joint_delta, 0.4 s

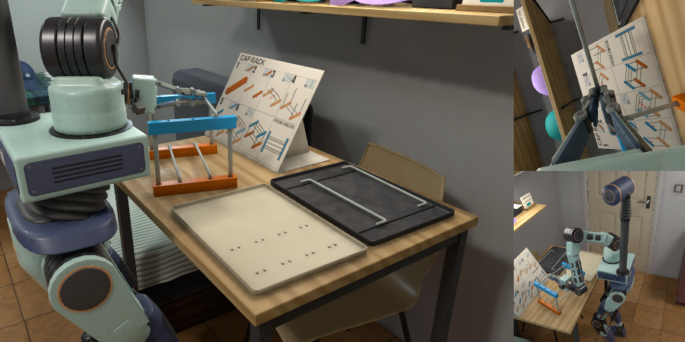R joints -56 56 20 120 -95 99 -97, 400 277 203, 94 -32 -11, -11 4 -99, 6. Torso joints 397. Base. Camera -189 -873 498, 52 77 -37, 83 -56 0

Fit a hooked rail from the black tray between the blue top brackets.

R500500500500500500500513 B500500500
